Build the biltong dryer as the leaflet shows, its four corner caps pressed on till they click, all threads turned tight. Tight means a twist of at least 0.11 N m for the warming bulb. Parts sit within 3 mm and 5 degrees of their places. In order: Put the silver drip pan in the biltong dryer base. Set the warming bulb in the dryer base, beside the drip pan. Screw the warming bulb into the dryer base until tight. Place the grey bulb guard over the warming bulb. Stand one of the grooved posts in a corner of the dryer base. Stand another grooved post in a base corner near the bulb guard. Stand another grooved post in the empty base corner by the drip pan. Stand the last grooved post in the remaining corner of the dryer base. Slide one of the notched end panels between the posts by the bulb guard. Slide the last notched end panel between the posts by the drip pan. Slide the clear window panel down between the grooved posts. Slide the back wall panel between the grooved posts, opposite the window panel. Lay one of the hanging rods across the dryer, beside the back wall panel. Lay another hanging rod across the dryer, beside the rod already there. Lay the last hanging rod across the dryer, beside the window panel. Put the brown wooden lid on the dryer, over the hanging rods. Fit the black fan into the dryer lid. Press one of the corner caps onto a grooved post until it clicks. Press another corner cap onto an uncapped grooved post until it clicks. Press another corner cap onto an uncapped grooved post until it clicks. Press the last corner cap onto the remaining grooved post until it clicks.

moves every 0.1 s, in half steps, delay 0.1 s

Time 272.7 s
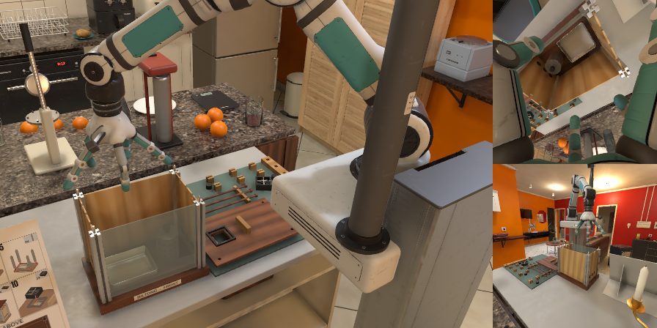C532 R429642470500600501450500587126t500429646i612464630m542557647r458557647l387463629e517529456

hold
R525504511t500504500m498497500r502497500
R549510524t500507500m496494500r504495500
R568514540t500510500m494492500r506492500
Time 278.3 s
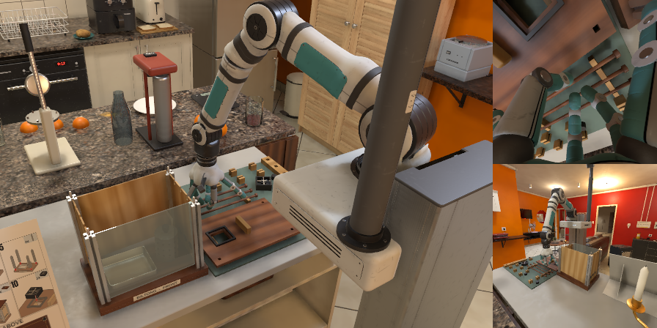C532 R476714537500600499449501586018t500483647i606468635m510514647r490514647l388463629e515563502

R517492509i528492463
R517494511496502499500i523493466
R518496521489500494500i519493469
R520496531482496490500i515493473
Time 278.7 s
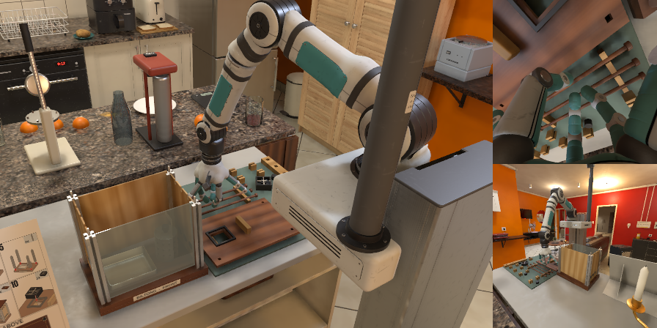C532 R480713540502600498449503586018t500483647i624467619m510514647r490514647l388463629e516562504

R521496538477494489500i513493476
R523496537477496489500i500494499
R515496524486498491500i493496507
Ri491498509
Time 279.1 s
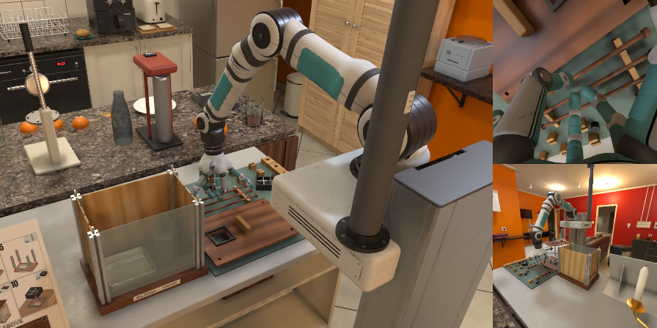C532 R484713547510598483447520583018t500483646i621465621m510514647r490514647l388463629e519570510

Ri493500507
hold
hold
R508512503
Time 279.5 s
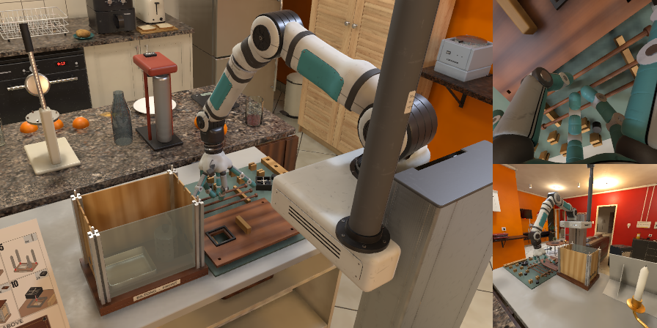C532 R485713547511598482447521582018t500483646i614464628m510514647r490514647l388463629e520571511

R514528506
R516540507
R514544506
R510538501
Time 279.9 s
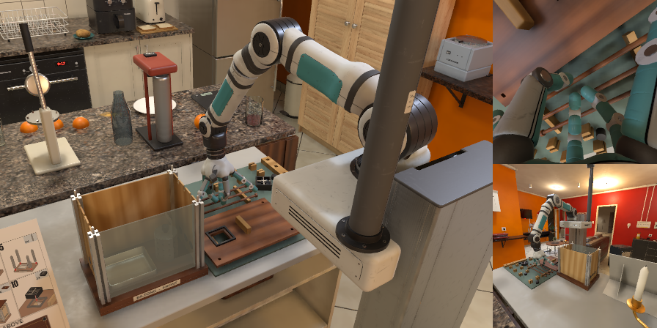C532 R487719549511598482447521582018t500483646i613464629m510514647r490514647l388463629e520576512

R506528500
R504514499
hold
Rt500503500m498498500r502498500
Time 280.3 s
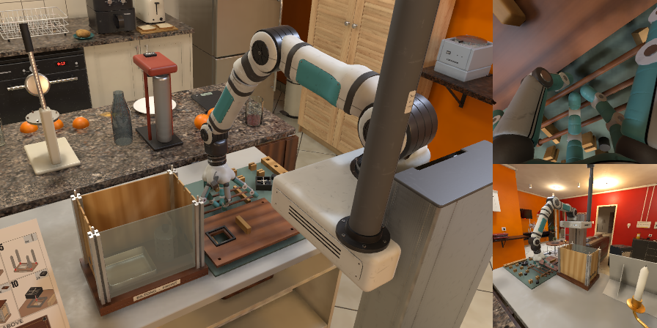C532 R487724549511598483447521582017t500483646i613464629m510513646r490513646l388463629e520581513

Rt500505500m497497500r503497500
Rt500505500m497497500
Rt500505500m497497500r503497500
Rt500505500m497496500r500501500
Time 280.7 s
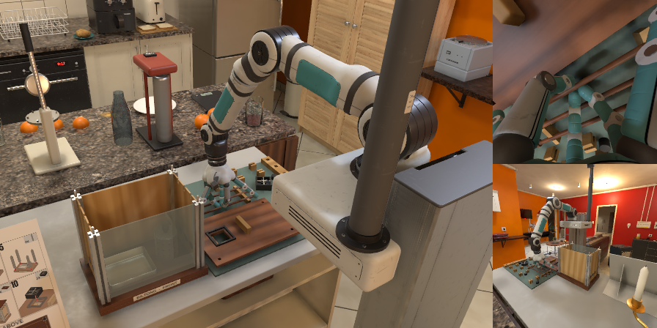C532 R487725549511598482447521582009t500488647i613464629m508510647r492510646l388463629e520581513

Rt500502500m500499500r501500500
Rt500504497i499500501m497496497r503496497l501500501
Rt500509494i496501504m495492494r506492495l505502504
R503498500t500512492i493502506m493489492r507489493l506502505
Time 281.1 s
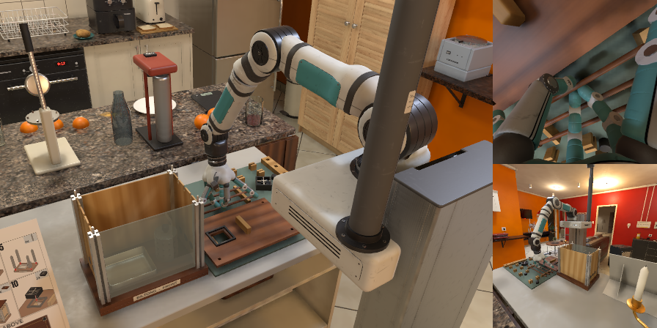C532 R487725549511598482447521582007t500490647i613464629m507510647r493510646l388463630e520581513

Ri493502506m493490493l506502505
Ri494502505l506502505
Ri494502505l506502505
Ri494502505l506502504
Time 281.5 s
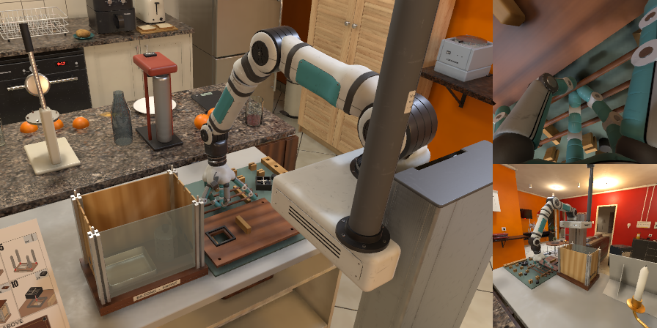C532 R487725549511598482447521582005t500490646i605466636m506509646r494509646l395466636e520581513

Rl506502504
Rl506502504
Rl507502504
hold
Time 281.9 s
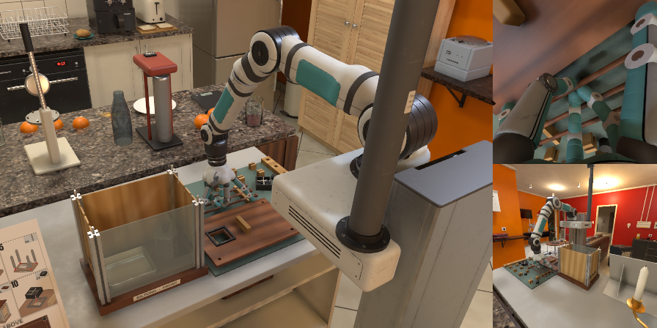C532 R487725549511598482447521582005t500490646i600468640m506509646r493509646l403468641e520581513

hold
R499476499l504501502
R493450499
R473428501501500501500l504501502
